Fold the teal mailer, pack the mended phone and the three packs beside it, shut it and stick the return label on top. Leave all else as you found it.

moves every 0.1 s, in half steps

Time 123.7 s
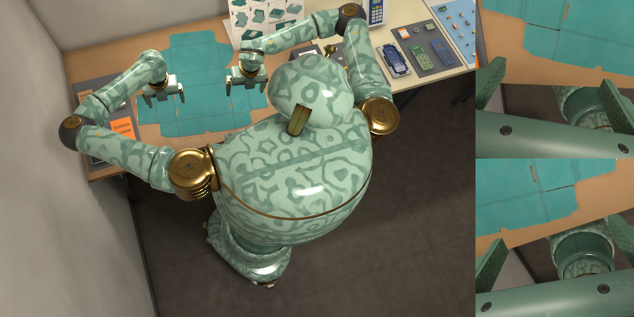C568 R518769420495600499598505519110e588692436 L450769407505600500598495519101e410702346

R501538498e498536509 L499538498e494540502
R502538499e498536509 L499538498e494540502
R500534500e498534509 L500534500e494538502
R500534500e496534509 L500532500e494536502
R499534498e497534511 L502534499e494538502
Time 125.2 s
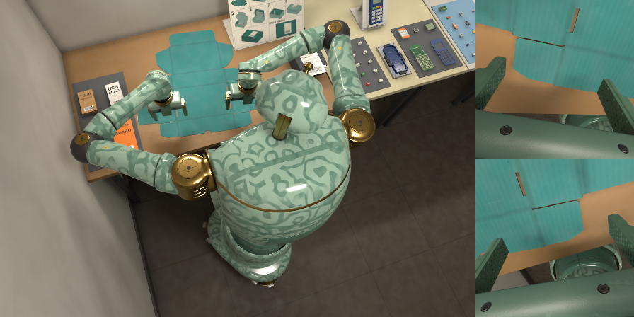C568 R518792420495600499598505519110e586715443 L450792407505600501598495519101e405730348

hold
hold
R499506498500500500494 L499506496
R497530490 L495530489
R495558483501500502496 L489558484
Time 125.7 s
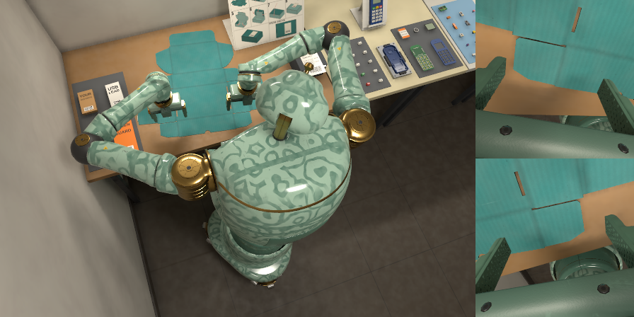C568 R518795419495600499598505519104e585717443 L449795406505600501598495519101e405731347

R495570483 L489568484
R496566487 L492564488
R500550492 L496548493
R501532496502498499500 L499532496
R502516499 L499516498
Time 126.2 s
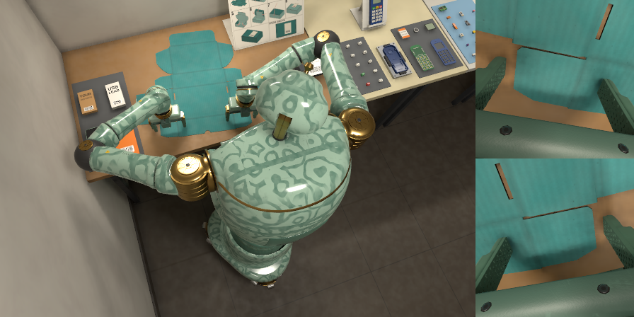C568 R517810417495600499598505520100e581726442 L447810403505600501598495519101e406737345

R500508500500500500500
R500506500
hold
L502504499
R493504498 L508504500
